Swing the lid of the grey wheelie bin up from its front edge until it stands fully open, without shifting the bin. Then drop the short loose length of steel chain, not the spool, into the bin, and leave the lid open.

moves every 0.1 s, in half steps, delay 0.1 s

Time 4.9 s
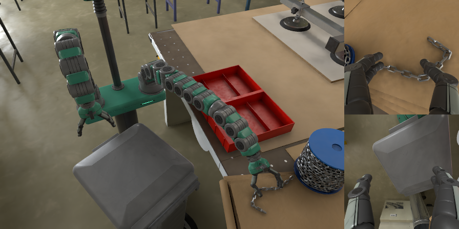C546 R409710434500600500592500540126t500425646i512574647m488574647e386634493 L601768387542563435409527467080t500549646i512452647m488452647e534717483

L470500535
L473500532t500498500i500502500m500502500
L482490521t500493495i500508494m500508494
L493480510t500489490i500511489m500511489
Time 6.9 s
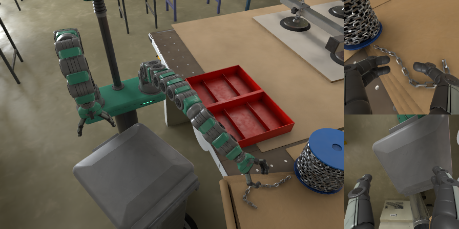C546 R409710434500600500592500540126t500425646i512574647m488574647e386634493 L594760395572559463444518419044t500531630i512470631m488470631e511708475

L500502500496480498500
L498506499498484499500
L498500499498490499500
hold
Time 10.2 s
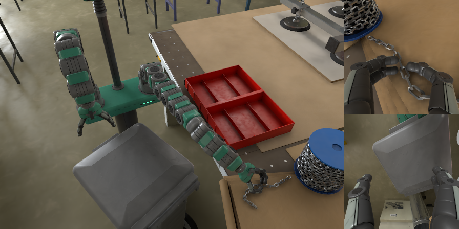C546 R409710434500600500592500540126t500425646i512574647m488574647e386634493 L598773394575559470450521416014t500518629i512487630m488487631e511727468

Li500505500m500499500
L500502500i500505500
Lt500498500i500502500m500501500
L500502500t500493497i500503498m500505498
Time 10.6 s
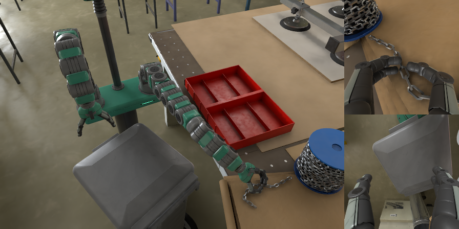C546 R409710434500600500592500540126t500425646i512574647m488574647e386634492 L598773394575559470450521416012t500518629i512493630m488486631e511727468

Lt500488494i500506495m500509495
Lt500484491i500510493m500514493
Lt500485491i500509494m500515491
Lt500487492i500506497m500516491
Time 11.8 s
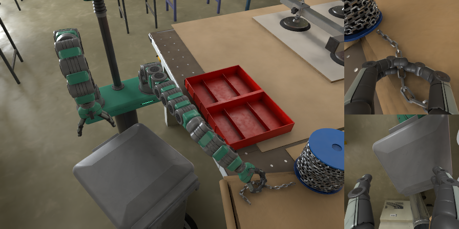C546 R409710434500600500592500540126t500425646i512574647m488574647e386634493 L598773394575559470450521416001t500512629i512503626m488485632e511727468

L500478504
L497464507t500486492i500504498
L493454510t500489494i500501500m500518490
L489438515t500490495
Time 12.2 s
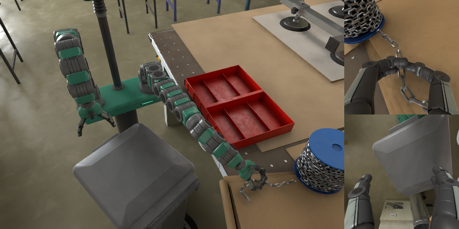C546 R409710434500600500592500540126t500425646i512574647m488574647e386634492 L597768395575559470450521416000t500512629i512503626m488486632e510723469

L485430520t500488493i500502498m500519489
L481428524t500486491i500504497m500520488
L480428526t500485490i500505497m500521487
L482450525t500484489i500505496m500522486
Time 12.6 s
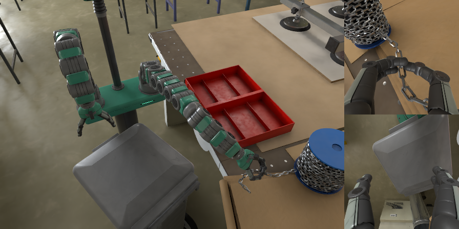C546 R409710434500600500592500540126t500425646i512574647m488574647e386634492 L593752400575558470450521416000t500512630i512503627m488486633e507707473

L487460519i500506496
L492484508m500523486
hold
hold
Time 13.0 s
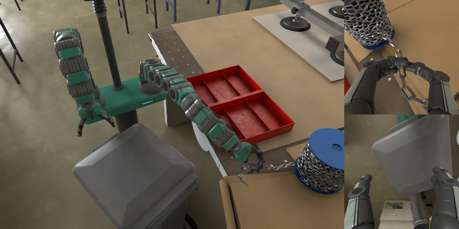C546 R409710434500600500592500540126t500425646i512574647m488574647e386634492 L591746403575559470450521416000t500512630i512504627m488486633e505698477

R492512508503502493500t500503500i500498500m500498500 L495496507501502503500
R484524517505506485500t500508500i500492500m500492500 L492494514
R475536526507510479500t500512500i500488500m500488500 L490490518503504503500
R468546534509512474500t500511500i500489500m500489500 L492488523502506505500
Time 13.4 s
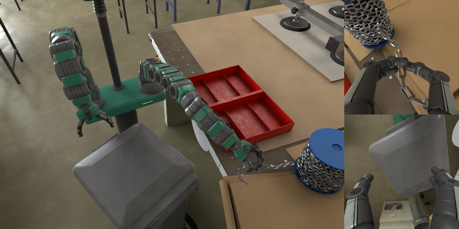C546 R407714437508600502592492537121t500431646i512568647m488568647e381634493 L590745405574560469448521417000t500512630i512504627m488486633e505695479

R467550536510514472500t500508499i500490499m500490499 L494488533502508505500
R468554538510514472500t500506500i500489500m500489500 L497488538504508506500
R467554540511514470500t500505500i500489500m500489500 L500486544502508505500t500483489m500523484
R465554539511514470500t500506500i500495500m500495500 L500492546502510505500
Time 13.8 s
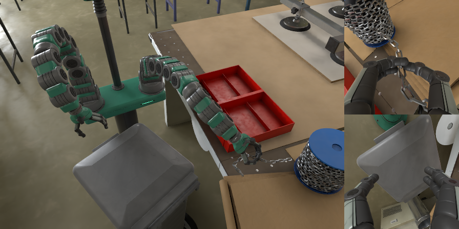C546 R400726445530595508591469526096t500441646i512554647m488554647e362636495 L589743412570563467443521421000t500512630i512504627m488486633e507686487

R468556538510514472500t500507500i500496500m500496500 L502486545500512504500
R470558539508514471500t500504500i500500499m500500499 L503494547502510505500
R470560539508514471500t500504501i500493500m500493500 L504492545500510504500
R471560537510514472500t500499500i500498500m500498500 L503496547500510504500
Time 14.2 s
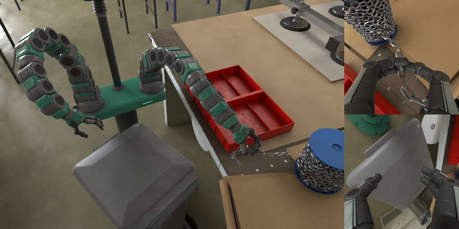C546 R394738454552585510584447513085t500448646i512550646m488550646e339646497 L589741422566565462436520426000t500512630i512504627m488486633e511677499

R472564540510514472500t500502499e406572511 L503496547498510504500
R472568538508516471500t500511499i500492500m500492500e407580512 L501498546499510502500
R477572533508516471500t500502500i500501500m500501500e406592509 L502498540499510502500
R481576533510514472500t500500501e408604506 L503500538501508503500
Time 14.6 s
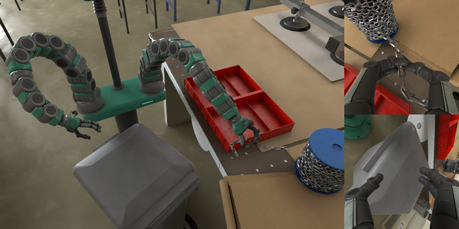C546 R389753462571570508570429500073t500454645i512544647m488544647e316663499 L590740432562565456431519430000t500512630i512504627m488486633e516671511

R483580528509512474500t500497500 L503498532499506502500
R488580523506512476500 L501500527499506502500
R493568516505510483500 L500502520499506502500
R497550512506506487500 L500502515
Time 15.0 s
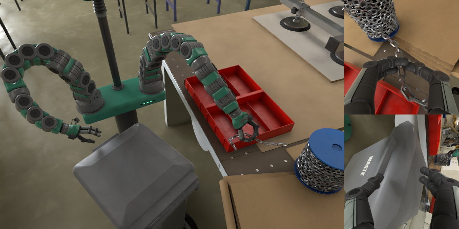C546 R386770468585553504553416489079t500451646i512547647m488547647e296688500 L590740439559566453427518434000t500512630i512504627m488486633e519668520

R498528505502504495500 L500500509
R499510502
hold
Lt500484490m500524483
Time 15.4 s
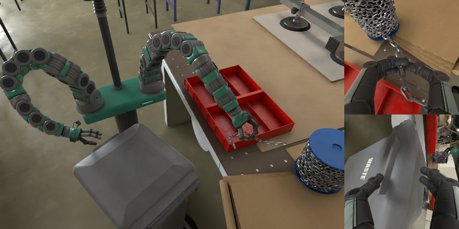C546 R386775469587549503549414487079t500451646i512548647m488548647e291699500 L590740440558566452426517434000t500512630i512504627m488486633e520668522

R501502498
R499516497
R499532497
R501538494
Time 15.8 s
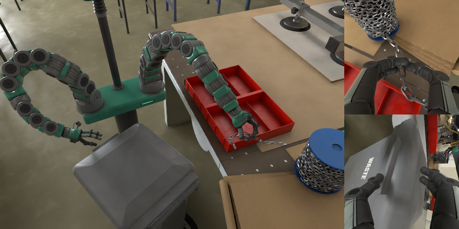C546 R386777469587549503549414487079t500451646i512548647m488548647e291700499 L590740440558566452427517434000t500512631i512504627m488486633e520668522

R505538489500498500500
R514528482
R521514477
R520498480
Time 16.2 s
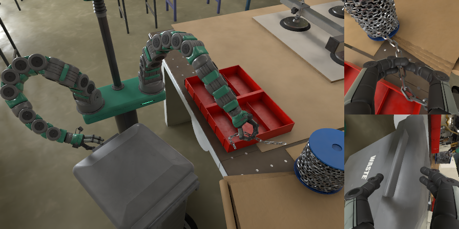C546 R388784466587549504549414487079t500451646i512548647m488548647e290707493 L590740440558566452427517434000t500512631i512504627m488486633e520668522

R515484487
R507472494
R503462497498502499500t500502500
R503446497497502501500t500504500
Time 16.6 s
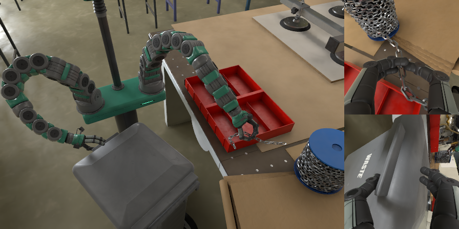C546 R391780463587549503549414487083t500447645i512548647m488548647e293705491 L590740440558566452427517434000t500512631i512504627m488486633e520668522

R503432497497502501500t500505501
R507414494496504500500t500506501e518430538
R510398491494506499500t500507501e524420545
R511392490494506499500t500508501
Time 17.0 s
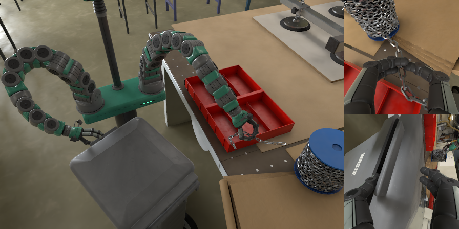C546 R392764462586550500550414487084t500447645i512548647m488548647e296693498 L590740440558566452427517434000t500512631i512504627m488486633e520668522

R514392489492506499500t500508501
R519392487492506499500t500508500
R522394484492508499500
R527394479492510499500
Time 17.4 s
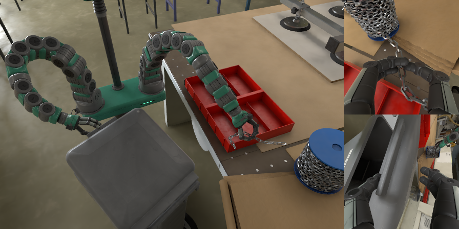C546 R394744460586551494550414489081t500449646i512548647m488548647e303675509 L590740440558566452427517434000t500512631i512504627m488486633e520668522

R529396473490510498500t500507500
R533398471490510498500e533446523
R538400469489510495500e536448518
R539404465489510495500e535454509
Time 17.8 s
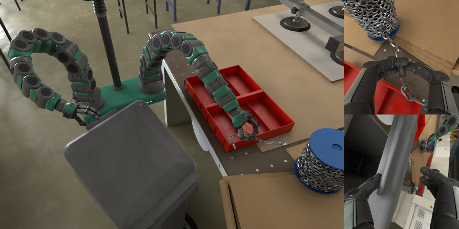C546 R401718454584552483551414491080t500451645i512548647m488548647e311661516 L590740440558566452427517434000t500512631i512504627m488486633e520668522

R543406462489510495500
R546410461489510495500 Lt500484490i500506496m500525482
R545410457489510495500
R549414454489510495500
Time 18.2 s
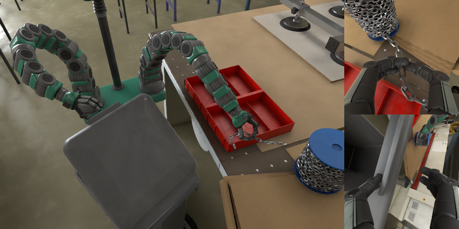C546 R408700447583550475550414492080t500451645i512548647m488548647e320649518 L590740440558566452427517434000t500512631i512504627m488486633e520668522

R550416452489510495500
R554420447489510495500
R556424446489510495500
R560428443489510495500
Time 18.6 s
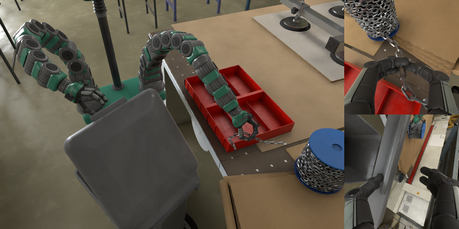C546 R420679435581547465548413495078t500452646i512548647m488548647e331640514 L590740440558566452427517434000t500512631i512505627m488486633e520668522

R561432441490510493500
R563436440488510493500t500503500
R564440439488508493500
R566444435488508493500
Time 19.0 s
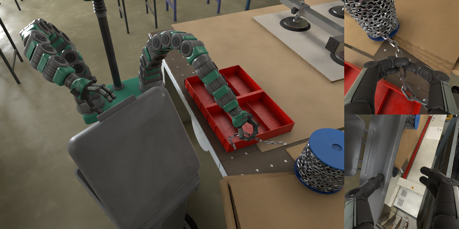C546 R434664421580542457546411499078t500453645i512548647m488548647e345634508 L590740440558566452427517434000t500512631i512505627m488486633e520668522

R566448435488510493500t500502500e573492464
R569452432488510493500
R570456430488510493500t500501500
R570460430486508492500
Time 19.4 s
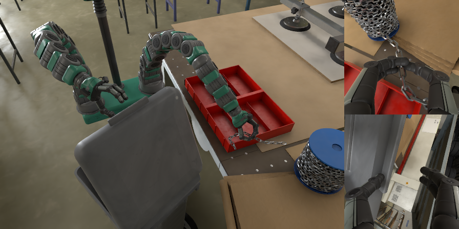C546 R449653407578536449543410502078t500453645i512548647m488548647e362632499 L590740440558566452427517434000t500512631i512505627m488486633e520668522

R570466430486508492500t500500501
R573470429486508492500
R573474427487508490500
R573480427487508490500
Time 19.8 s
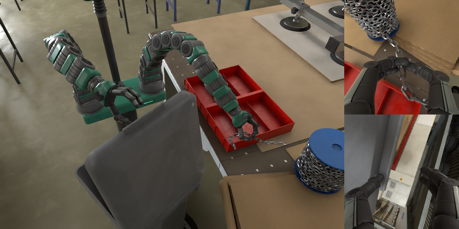C546 R465645391577528443539408508079t500452646i512548647m488548647e378635487 L590740440558566452427517434000t500512631i512505627m488487633e520668522

R572480427487508490500t500500499
R566488429487508490500
R561494435487506490500
R556500442487506490500t500499500
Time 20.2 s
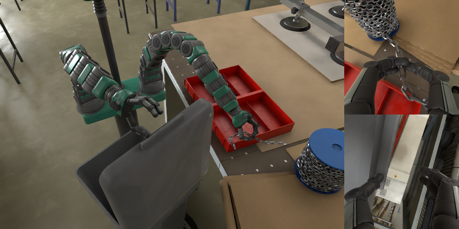C546 R481641375576518437534407514079t500452645i512548647m488548647e395644474 L590740440558566452427517434000t500512631i512505627m488487633e520668522

R549508447489506491500
R544510454491506492500
R539512456490504493500
R534510462490504493500
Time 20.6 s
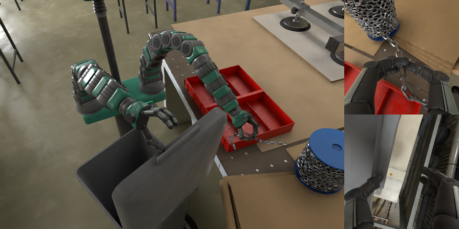C546 R492642365574509433529406519080t500451646i512548647m488548647e408655463 L590740440558566452427517434000t500512631i512505627m488487633e520668522

R528512466492504494500
R518506479
hold
hold
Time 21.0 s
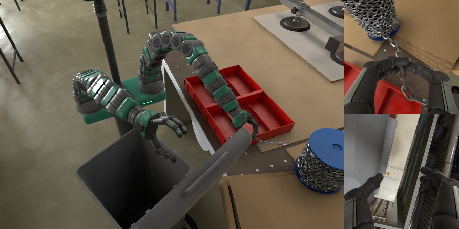C546 R497645359573505432527407523080t500451646i512548647m488548647e415665456 L590740440558566452427517434000t500512631i512505627m488487633e520668522

hold
hold
hold
R475502507504500502500 L478494506501506503500
R448506514507500505500 L453490512503510503500
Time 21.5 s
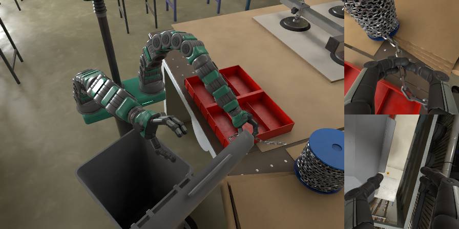C546 R497644359573504432527406523080t500451646i512548647m488548647e415665456 L590740440558566452427517434000t500512631i512505627m488487633e520668522

R427512522508500508500 L432484516502514505500
R414516532509498508500 L415486519504516506500
R404522534511498509500 L405484522504518506500
R404522539509498508500 L403482523503518508500
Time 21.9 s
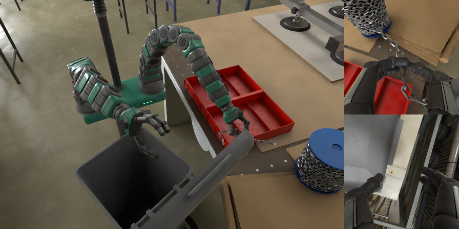C546 R482647364573510433530407519080t500451646i512548647m488548647e401653465 L576737443551568448420516442000t500512631i512505627m488487633e515661530

R404522541509500508500 L399486521503518508500
R402524540509500508500 L398484519502520505500
R404526541508498508500 L396490518504520506500
R403524542508498506500 L397488516504518506500
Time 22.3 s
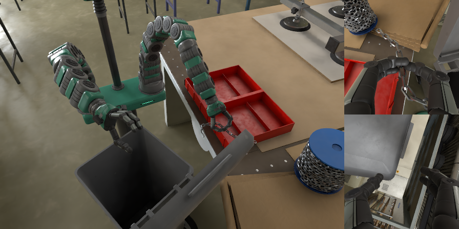C546 R461653373573518434535407513080t500451646i512548647m488548647e380645475 L554734448542571443412514454000t500512631i512505627m488487633e507654540

R405530541508500506500 L396494513502518505500
R405528541506500507500 L397496511502518505500
R405530543506500507500 L396496507502516505500e468488523
R406532544507500505500 L394502504503516503500e465492515
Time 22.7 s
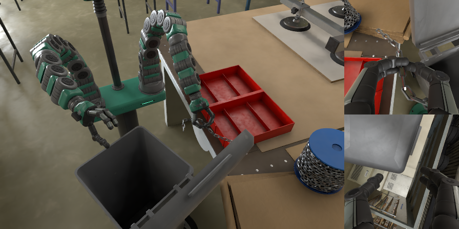C546 R440658382572523435538408510080t500451646i512548647m488548647e360642484 L532732451532573440407512466000t500512631i512505627m488487633e497649547

R407530542507498505500e427496547 L394508497503516503500
R407532542507498505500 L397510492501516503500
R407532542505500504500 L397516485502516501500
R407532547505500504500 L399522482502514501500
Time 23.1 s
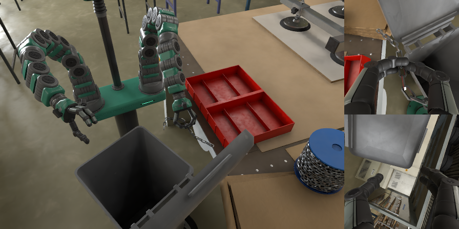C546 R419666392572527436541409507080t500451646i512548647m488548647e342642494 L509733451524574437403512476000t500512631i512505627m488487633e487647548

R406536544505500504500 L403528477504514502500
R407534542505500504500 L406530474503514499500
R410534546 L408534471503512499500
R407536547505498502500 L411540470503512499500e439518454
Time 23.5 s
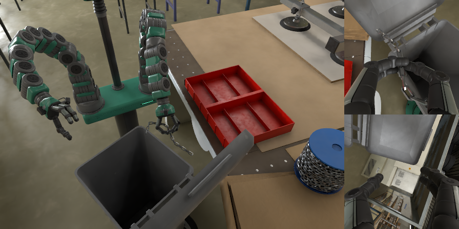C546 R399673403571530436542410505080t500451646i512548647m488548647e326645506 L487739446518575437402513487000t500512631i512505627m488487633e473648540

R409536543505500502500 L415544469503510499500e440522452
R414534541505500504500 L417550470503510499500
R430528535 L417552470503510499500
R448520525 L418552468503508499500
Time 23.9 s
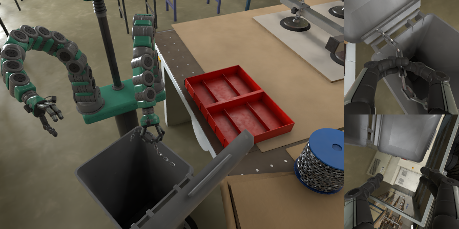C546 R380680413570532437544410503080t500451646i512548647m488548647e313650518 L468749440514577438401514495000t500512631i512505627m488487633e458653529

R471510511 L421554470503508497500
R490502502502500501500 L426552474503508497500
L441540481503506499500
R500500500 L458532486
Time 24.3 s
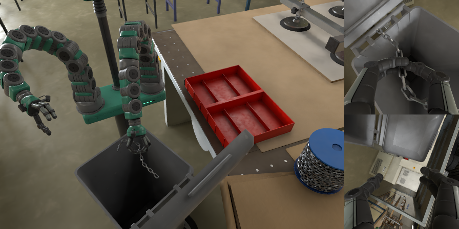C546 R373683417570533437544410502080t500451646i512548647m488548647e309652522 L452759433512578438401516501000t500513631i512505627m488487633e442660519

L477516492500502500500
L493502497
hold
hold
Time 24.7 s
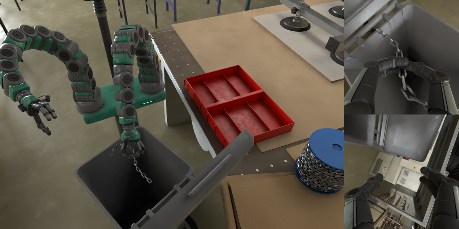C546 R373683417570534437544410502080t500451646i512548647m488548647e309652522 L444765431511578439401517503000t500513631i512505627m488487633e436664516

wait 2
Lt500491495i500503497m500515490
L500498500t500499500i500501500m500502500
L500496500t500501500i500499500m500499500
L500494500t500502500i500498500m500498500
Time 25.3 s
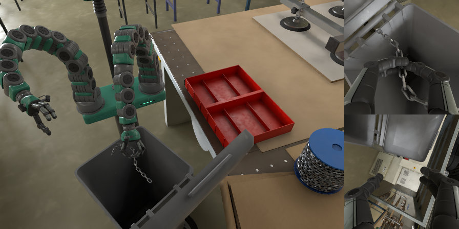C546 R373683417570534437544410502080t500451646i512548647m488548647e309652522 L444765431511578439401517503000t500513632i512505627m488487633e437664516

L500492500t500503499i500497499m500497499
L499488502t500506499i500485502m500494499
L501472507t500510499i500481502m500490498
L505454513t500514499i500477503m500486499e533468525
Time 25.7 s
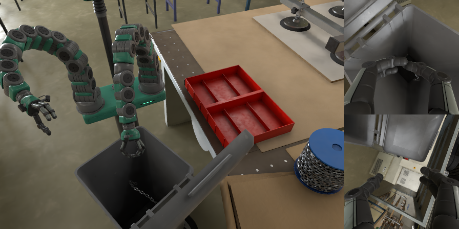C546 R373683417570534437544410502080t500451646i512548647m488548647e309652522 L444763431511578439401516503007t500516631i512500627m488484632e438662517

L512434523t500516502i500478502m500483503
L524420530t500515507i500477508m500483511
L538416538t500511507m500491508
L545420542t500505504i500489507m500495504
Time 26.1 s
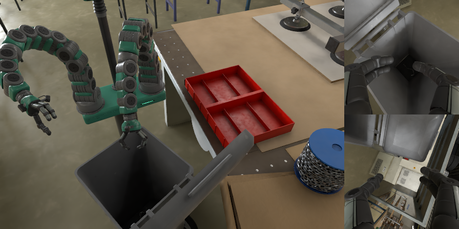C546 R373683417570533437544410502080t500451646i512548647m488548647e309652522 L446752435511578439401517503041t500531632i512477631m488469633e447653526

L555426544i500495503m500500499
L560432544e581472564
L563440545
L562444543t500500499
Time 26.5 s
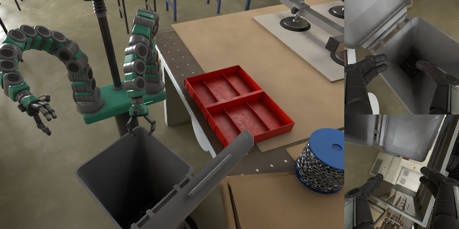C546 R373683417570533437544410502080t500451646i512548647m488548647e308652522 L458733445511578439401516503059t500538637i512463639m488462639e464645541

L553458534t500501500
L538470523
L519488513
hold
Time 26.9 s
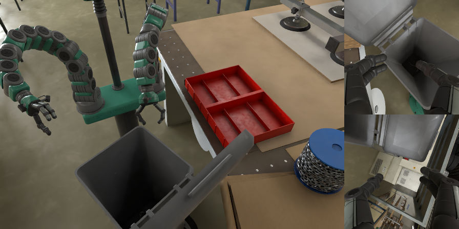C546 R373683417570533437544410502080t500451646i512548647m488548647e309652522 L469723453511578439401516503059t500539637i512462639m488462639e476642552

hold
hold
hold
hold
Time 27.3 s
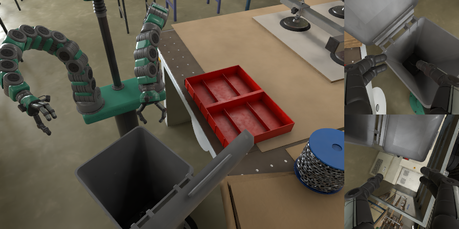C546 R373683417570534437544410502080t500451646i512548647m488548647e309652522 L470723454511578439401516503060t500539637i512462639m488462639e476642552

hold
hold
hold
hold
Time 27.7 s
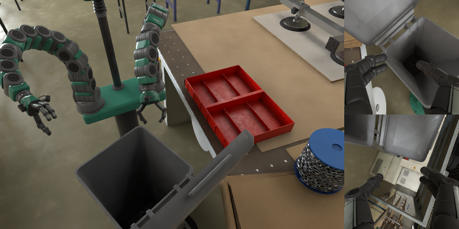C546 R373683417570534437544410502080t500451646i512548647m488548647e309652522 L470723453511578439401517503060t500539637i512462639m488462639e476642552

hold
hold
